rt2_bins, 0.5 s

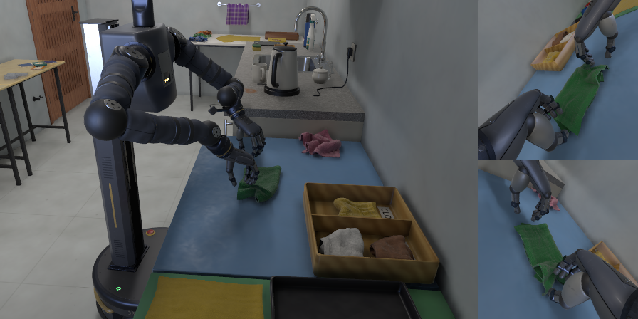R 424 -243 67, 5 3 -100, 82 57 6, 28, tips 15 26 125, 21 68 125, 4 68 126, -12 69 122, -28 71 109. L 427 -46 76, 6 -3 -100, -86 51 -7, 32, tips 15 -24 124, 21 -70 125, 4 -71 125, -13 -70 122, -28 -72 109. Base. Camera 558 -1333 670, -11 89 -43, 99 14 2

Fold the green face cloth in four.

0 128 127 127 128 128 119 181 128 128 128 128 128 128 128 128 128 128 128 128 128 128 128 127 124 123 128 126 130 171 128 128 128 128 128 128 128 128 128 128 130 128 128 130 128 128 128 128
